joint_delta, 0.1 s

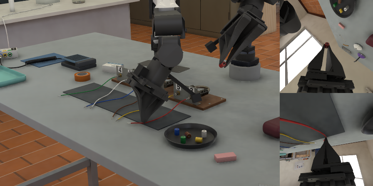R joints 42 57 47 63 125 62, 496 7 837, 53 -29 -80, 43 90 -5, 0. L joints 33 -18 130 17 135 69, 406 182 994, 85 29 -43, -51 63 -59, 11. Camera 1302 758 1293, -68 -65 -33, -68 73 -4

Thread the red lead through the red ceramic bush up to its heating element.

L500500500500500500497
